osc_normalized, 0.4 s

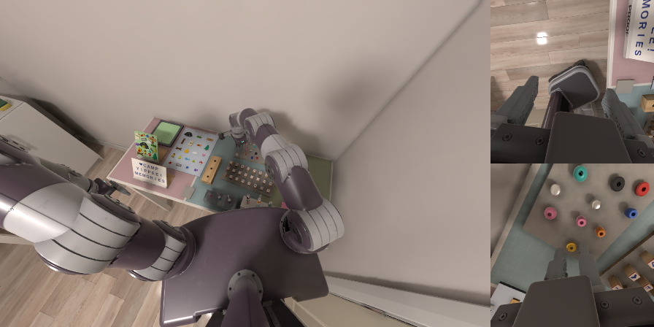R 579 -61 44, 1 -1 -100, -94 -34 0, 21. L 263 445 234, 0 1 -100, 74 -68 0, 94. Base. Camera 8 -8 860, 49 -8 -87, -15 -99 0

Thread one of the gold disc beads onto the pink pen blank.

[0.002, 0.000, -0.112, 0.000, 0.000, 0.000, 0.55, 0.000, 0.000, 0.000, 0.000, 0.000, 0.000, -1.00, 0.000, 0.000, 0.000]
